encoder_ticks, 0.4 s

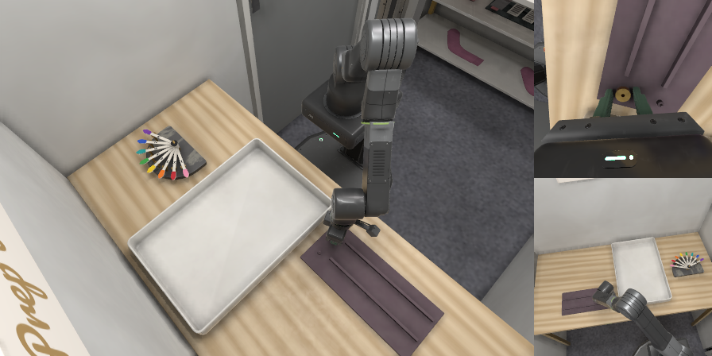R joints -45 48 83 0 49 113, 478 324 844, 0 0 -100, 93 38 0, 36. Torso joints 441. Base. Camera 834 492 1864, -29 -39 -87, -73 68 -7
1538,2598,2995,2048,2600,3330,36,441,0,0,2048

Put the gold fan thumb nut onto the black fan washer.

1538,2580,2993,2048,2620,3330,0,441,0,0,2048
